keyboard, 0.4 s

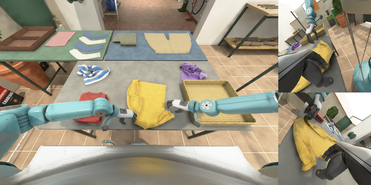R 228 587 259, -6 99 15, -82 -14 56, 41, tips 15 19 124, 21 75 125, 4 74 126. L -63 585 172, 6 99 -16, -95 0 -32, 41, tips 15 -19 124, 21 -74 125, 4 -75 126. Base. Head 0 56. Camera 1433, 0 83 56, 100 0 0

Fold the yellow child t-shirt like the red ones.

R> d8 r38 s2 k2 e2 L> a34 r42 w12 i1 q3 j1 index 0 -2 0 middle 0 1 0
